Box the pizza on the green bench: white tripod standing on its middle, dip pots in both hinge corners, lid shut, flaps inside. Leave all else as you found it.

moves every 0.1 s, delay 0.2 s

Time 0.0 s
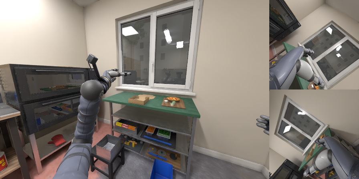C510 R601535311429486569570490571096t515488623i521606624m504606625r487607622l472604602e600612218 L483494375575483564566515426096t515512623i521394624m504394625r487393622l472396602e436579347 E549510

hold
E490507
E467524
E433548
E401571
E379588
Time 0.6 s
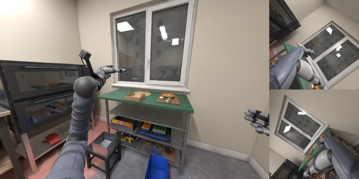C515 R590533322421486560561490579096t515488623i521606624m504606625r487607622l472604602e601610230 L465492373567483572574515435096t515512623i521394624m504394625r487393622l472396602e422577338 E542515

E372593
E382586
E406568
E441543
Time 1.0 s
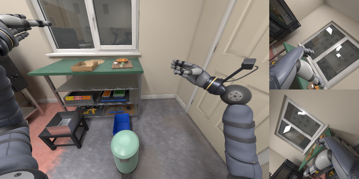C537 R530525358402486512513490599096t515488623i521606624m504606625r487607622l472604602e585602284 L397484338521483596597515481096t515512623i521394624m504394625r487393622l472396602e377569287 E512537

hold
hold
hold
hold
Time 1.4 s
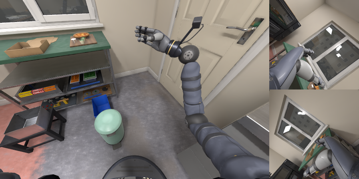C546 R504522363401486492493490599096t515488623i521606624m504606625r487607622l472604602e573599302 L377481318501483598599515501096t515512623i521394624m504394625r487393622l472396602e368567263 E500546

hold
hold
hold
R500497500e500497500 L500497500e500497500
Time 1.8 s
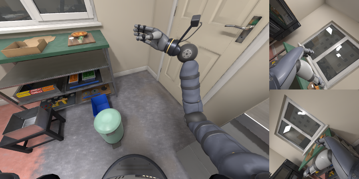C546 R503522363401486491493490599096t515488623i521606624m504606625r487607622l472604602e573599302 L377481317501483598599515501096t515512623i521394624m504394625r487393622l472396602e368566263 E500546

R500491500e500491500 L500491500e500491500
R500484500e500484500 L500484499e500484500
R500478499e500479501 L501478499e499478499
R500473499e500476503 L501473500e498472497
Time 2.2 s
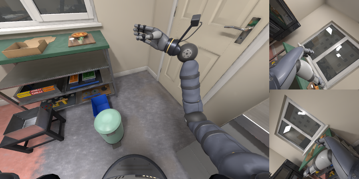C546 R503522364401486491493490599096t515488623i521606624m504606625r487607622l472604602e573599302 L377481317501483598599515501096t515512623i521394624m504394625r487393622l472396602e368566263 E500546

R500476500e500477502 L500476500e498475498
R500480500e500480500 L500480500e500480500
R500481500e500481499 L500481500e501481501
R501479500e500479500 L500478500e500479500
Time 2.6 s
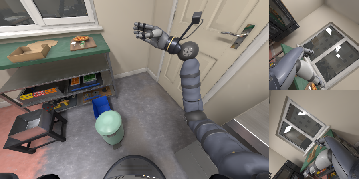C546 R503521363401486491493490599096t515488623i521606624m504606625r487607622l472604602e573598303 L377479317501483598599515501096t515512623i521394624m504394625r487393622l472396602e367564262 E500546

R501479500e500479500 L500479499e500479500
R500480500e500480500 L500481499e501481501
R500481500e500481500 L501481500e501481501
R500481500e500481499 L500481501e500481500
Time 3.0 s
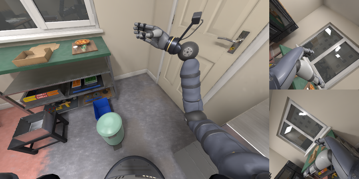C546 R503521364401486491493490599096t515488623i521606624m504606625r487607622l472604602e573598303 L377480317501483598599515501096t515512623i521394624m504394625r487393622l472396602e367564262 E500546

R500480499e500480499 L500480500e500480500
R500481499e500481498 L500481499e501483502
R500487500e500485497 L500487499e503489503
R500494500 L500494500e502495502
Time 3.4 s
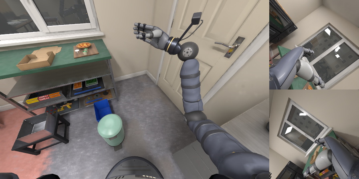C546 R503521363401486491493490599096t515488623i521606624m504606625r487607622l472604602e573598303 L377480317501483598599515501096t515512623i521394624m504394625r487393622l472396602e367565262 E500546

hold
hold
hold
R501499500
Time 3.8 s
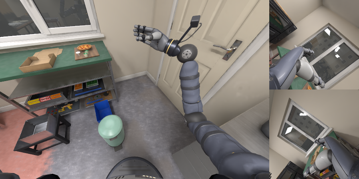C546 R503523363401486491493490599096t515488623i521606624m504606625r487607622l472604602e573599302 L377481317501483598599515501096t515512623i521394624m504394625r487393622l472396602e368567263 E500546

hold
B500500502
B500500507
L500500500 B500500513
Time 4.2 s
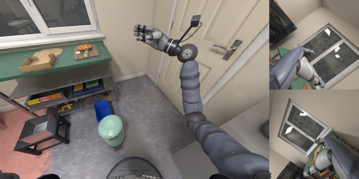C546 R503523363401486491493490599096t515488623i521606624m504606625r487607622l472604602e573599302 L377481317501483598599515501096t515512623i521394624m504394625r487393622l472396602e368567263 E500546

B500500519
B500500524
R499500500 B500500529
B500500535
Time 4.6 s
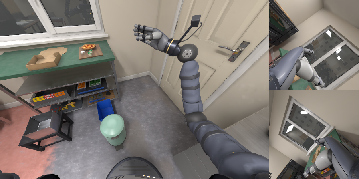C546 R503522363401486491493490599096t515488623i521606624m504606625r487607622l472604602e574599301 L377481317501483598599515501096t515512623i521394624m504394625r487393622l472396602e368567264 E500546

L500500499 B500500540
B500500545
R499499499 L499499499 B500500549
B500500554
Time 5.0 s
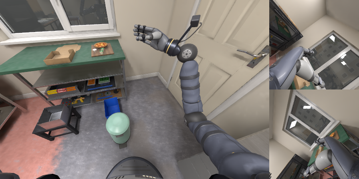C546 R503523363401486491493490599096t515488623i521606624m504606625r487607622l472604602e573599302 L377481317501483598599515501096t515512623i521394624m504394625r487393622l472396602e368567263 E500546

B500500558
R499500500 L500500499 B500500562
B500500566
B500500569
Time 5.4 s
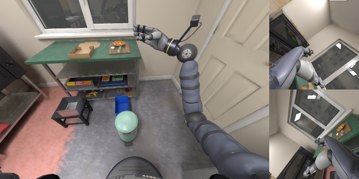C546 R503523363401486491493490599096t515488623i521606624m504606625r487607622l472604602e574599300 L377481317501483598599515501096t515512623i521394624m504394625r487393622l472396602e369567266 E500546

B500500572
L500500499 B500500575
B500500578
B500500580
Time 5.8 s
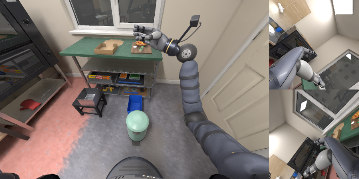C546 R503523363401486491493490599096t515488623i521606624m504606625r487607622l472604602e575599300 L377481317501483598599515501096t515512623i521394624m504394625r487393622l472396602e369567267 E500546

B500500582
B500500583
L500499499 B500500584
B500500585
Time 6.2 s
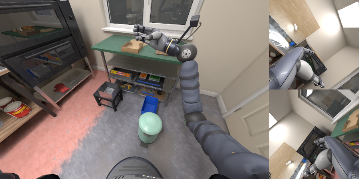C546 R503523363401486491493490599096t515488623i521606624m504606625r487607622l472604602e572599302 L377481317501483598599515501096t515512623i521394624m504394625r487393622l472396602e368567263 E500546

B500500586
B500500586
B500500585
B500500584
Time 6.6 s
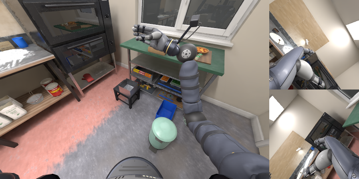C546 R503523363401486491493490599096t515488623i521606624m504606625r487607622l472604602e575599300 L377481317501483598599515501096t515512623i521394624m504394625r487393622l472396602e369567267 E500546

B500500582
B500500581
B500500579
B500500577
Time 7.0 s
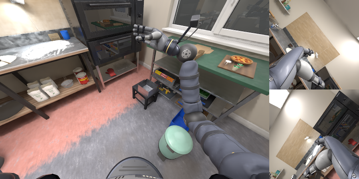C546 R503523363401486491493490599096t515488623i521606624m504606625r487607622l472604602e572599302 L377481317501483598599515501096t515512623i521394624m504394625r487393622l472396602e368567263 E500546

B500500574
B500500571
B500500567
B500500564
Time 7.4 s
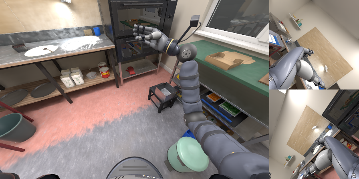C546 R503523363401486491493490599096t515488623i521606624m504606625r487607622l472604602e575599300 L377481317501483598599515501096t515512623i521394624m504394625r487393622l472396602e369567266 E500546

L501500500 B500500560
B500500556
B500500551
R501500500 L501500501 B500500547
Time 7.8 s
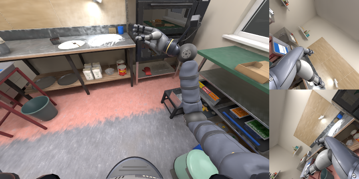C546 R503522363401486491493490599096t515488623i521606624m504606625r487607622l472604602e574599301 L377481317501483598599515501096t515512623i521394624m504394625r487393622l472396602e369567265 E500546

B500500542
B500500537
R501500500 B500500531
B500500526
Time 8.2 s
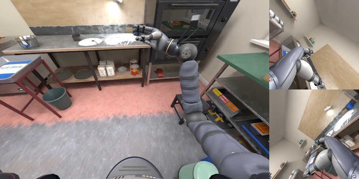C546 R503522363401486491493490599096t515488623i521606624m504606625r487607622l472604602e573599302 L377481317501483598599515501096t515512623i521394624m504394625r487393622l472396602e368567263 E500546

B500500521
R501500500 B500500515
R502500500 L501499501 B500500509
hold
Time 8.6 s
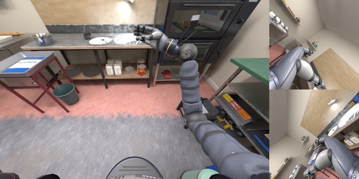C546 R503523364401486491493490599096t515488623i521606624m504606625r487607622l472604602e573599302 L377481317501483598599515501096t515512623i521394624m504394625r487393622l472396602e368567263 E500546

B503500497
B508500490
B514500482
L501501503 B520500474
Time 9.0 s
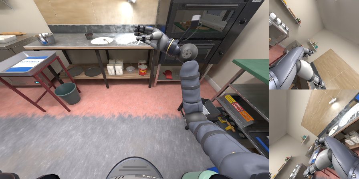C546 R503522364401486491493489599096t515488623i521606624m504606625r487607622l472604602e573599303 L377481317501482598599515501096t515512623i521394624m504394625r487393622l472396602e368567264 E500546

L502501503 B526499466
R502500501 B531499458
B536498453
L501499502 B541498448
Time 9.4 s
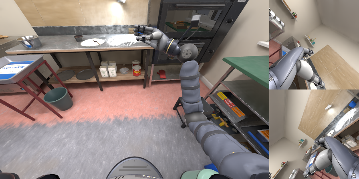C546 R504522364401486491493490599096t515488623i521606624m504606625r487607622l472604602e572599301 L377481317501483598599515501096t515512623i521394624m504394625r487393622l472396602e367567259 E500546

B546498442
R501501501 L501500502 B550497437
B554497431
B557496428
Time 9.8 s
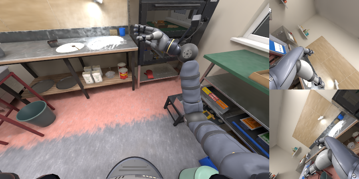C546 R504522363401486491493490599096t515488623i521606624m504606625r487607622l472604602e571599301 L377481318501483598599514501096t515512623i521394624m504394625r487393622l472396602e367566256 E500546

B559496424
B561495422
R502500500 L502499500 B562495421
B564495420
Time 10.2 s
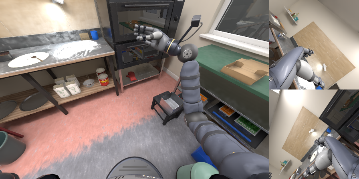C546 R504522363401486491493490599096t515488623i521606624m504606625r487607622l472604602e573599302 L377481318501483598599515501096t515512623i521394624m504394625r487393622l472396602e368566263 E500546

B564495420
B564495419
B563495420
B562495422
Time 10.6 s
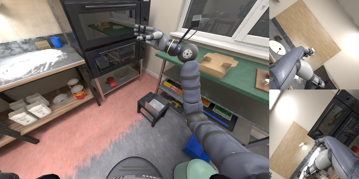C546 R504523363401486491493490599096t515488623i521606624m504606625r487607622l472604602e573599302 L377482318501483598599515501096t515512623i521394624m504394625r487393622l472396602e368566263 E500546

B560495424
B557495428
B554496432
B551496437
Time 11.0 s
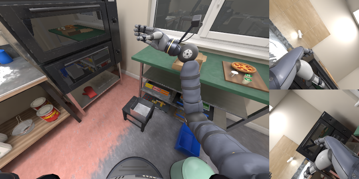C546 R504523363401486491493490599096t515488623i521606624m504606625r487607622l472604602e573599301 L377481318501483598599515501096t515512623i521394624m504394625r487393622l472396602e368566262 E500546

B547496441
B543497447
L501499498 B538497455
R499499498 B533498460
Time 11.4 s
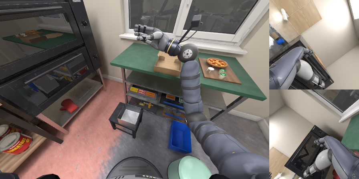C546 R504523363401486491493490599096t515488623i521606624m504606625r487607622l472604602e573599301 L377481318501483599599515501096t515512623i521394624m504394625r487393622l472396602e368566262 E500546

B527498467
L500499497 B522498476
B516499483
R498499498 L499500497 B510499491
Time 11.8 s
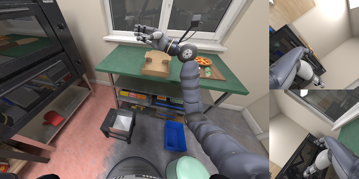C546 R504523363401486491493490599096t515488623i521606624m504606625r487607622l472604602e573599301 L377481318501483598599515501096t515512623i521394624m504394625r487393622l472396602e367566262 E500546

R498499498 L498500496 B504499496
hold
hold
hold
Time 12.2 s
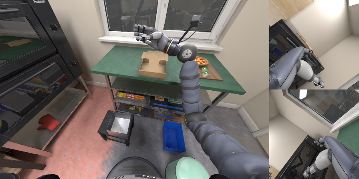C546 R503522363401486491493490599096t515488623i521606624m504606625r487607622l472604602e573599302 L377481317501483598599515502096t515512623i521394624m504394625r487393622l472396602e368567263 E500546

hold
hold
hold
hold
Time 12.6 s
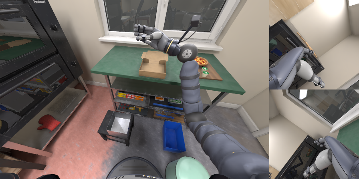C546 R503523363401486491493490599096t515488623i521606624m504606625r487607622l472604602e573599302 L377481317501483598599515501096t515512623i521394624m504394625r487393622l472396602e368567263 E500546

hold
B500500499
B502500491
B505500475
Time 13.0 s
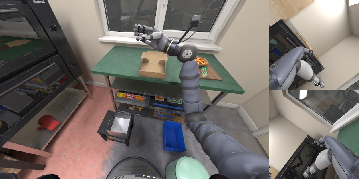C546 R503523363401486491493490599096t515488623i521606624m504606625r487607622l472604602e573599302 L377481317501483598599515501096t515512623i521394624m504394625r487393622l472396602e368567263 E500546

R502500501 L502500502 B509500458
R504501502 B511500447
L503500503 B512499444
B511499447
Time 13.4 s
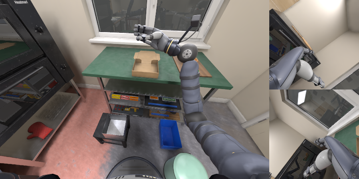C546 R504523363401486491493490599096t515488623i521606624m504606625r487607622l472604602e571599303 L377481317501483599599515501096t515512623i521394624m504394625r487393622l472396602e367567259 E500546

B509500456
L499499498 B506500470
R498499499 B502500486
R497499499 L498500497
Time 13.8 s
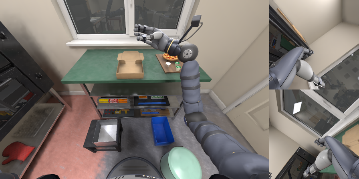C546 R504523363401486491493490599096t515488623i521606624m504606625r487607622l472604602e573599302 L377481317501483598599515501096t515512623i521394624m504394625r487393622l472396602e367567263 E500546

B501500499
B503500499
B505500501
B506500502
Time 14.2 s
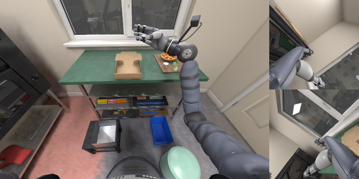C546 R503522363401486491493490599096t515488623i521606624m504606625r487607622l472604602e573599302 L377481317501482598599515501096t515512623i521394624m504394625r487393622l472396602e368567263 E500546

B507500503
R500500499 B508500505
B509500505
B509500505
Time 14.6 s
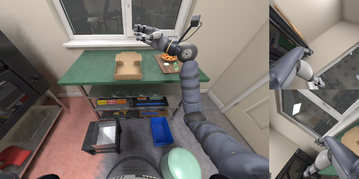C546 R503522363401486491493490599096t515488623i521606624m504606625r487607622l472604602e573599302 L377481317501483598599515501096t515512623i521394624m504394625r487393622l472396602e368567263 E500546

B509500505
B510500505
B511500505
B511500505
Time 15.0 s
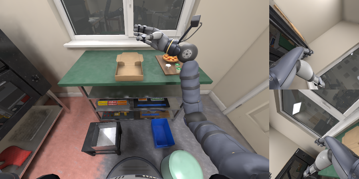C546 R503522363401486491493490599096t515488623i521606624m504606625r487607622l472604602e573599301 L377481317501483598599515501096t515512623i521394624m504394625r487393622l472396602e368567263 E500546

B510500505
B509500505
B509500504
B509500503
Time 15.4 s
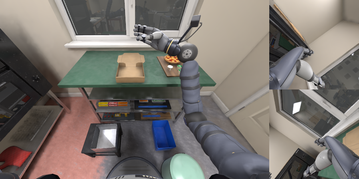C546 R503523363401486491493490599096t515488623i521606624m504606625r487607622l472604602e573599302 L377481317501483598599515501096t515512623i521394624m504394625r487393622l472396602e368567263 E500546

B508500503
B506500503
B505500502
B504500501
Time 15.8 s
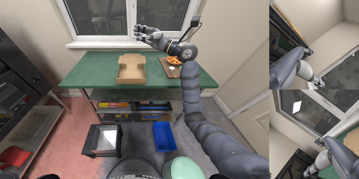C546 R503523363401486491493490599096t515488623i521606624m504606625r487607622l472604602e573599302 L377481317501483599599515501096t515512623i521394624m504394625r487393622l472396602e368567263 E500546

B503500500
hold
hold
hold
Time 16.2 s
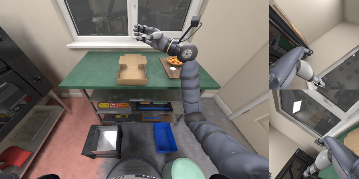C546 R503523363401486491493490599096t515488623i521606624m504606625r487607622l472604602e573599302 L377481317501483598599515501096t515512623i521394624m504394625r487393622l472396602e368567263 E500546

B501500499
B502500500
B503500501
B504500502
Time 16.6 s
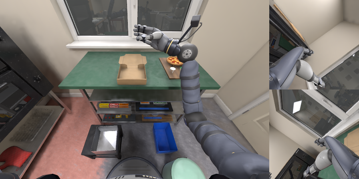C546 R503522363401486491493490599096t515488623i521606624m504606625r487607622l472604602e573599302 L377481317501483598599515501096t515512623i521394624m504394625r487393622l472396602e368567263 E500546

B504500502
B504500502
B505500502
B505500503
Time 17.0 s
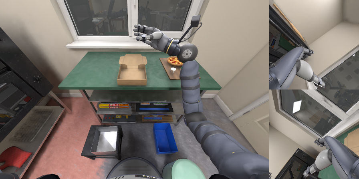C546 R503523363401486491493490599096t515488623i521606624m504606625r487607622l472604602e573599302 L377481317501483598599515501096t515512623i521394624m504394625r487393622l472396602e368567263 E500546

B505500503
B505500502
B505500502
B505500502
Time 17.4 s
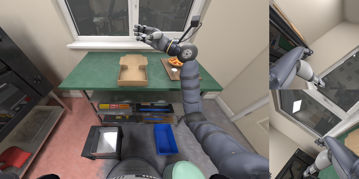C546 R503523363401486491493490599096t515488623i521606624m504606625r487607622l472604602e573599302 L377481317501483598599515501096t515512623i521394624m504394625r487393622l472396602e368567263 E500546

B505500502
B498500499
hold
hold
